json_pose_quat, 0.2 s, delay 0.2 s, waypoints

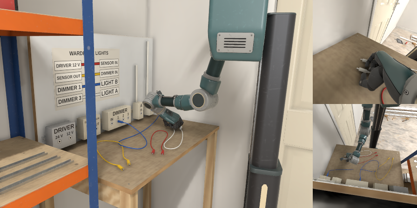R 332 -446 6, 3 -47 -88, -100 -5 0, 12, tips 17 28 106, 17 65 108, 7 43 74, -10 40 66, -21 39 59. Base. Camera 19 924 442, 28 -94 -21, -96 -29 2
{"arm": {"position": [0.332, -0.446, 0.006], "rotation": [0.166, 0.703, -0.669, 0.177], "gripper": 0.012, "thumb": [0.017, 0.028, 0.106], "index": [0.017, 0.065, 0.108], "middle": [0.007, 0.043, 0.074], "ring": [-0.010, 0.040, 0.066], "little": [-0.021, 0.039, 0.059]}, "base": [0.000, 0.000, 0.000]}

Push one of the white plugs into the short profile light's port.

{"arm": {"position": [0.331, -0.446, -0.007], "rotation": [0.166, 0.705, -0.665, 0.178], "gripper": 0.013, "thumb": [0.016, 0.028, 0.106], "index": [0.017, 0.066, 0.108], "middle": [0.007, 0.044, 0.074]}, "base": [0.000, 0.000, 0.001]}
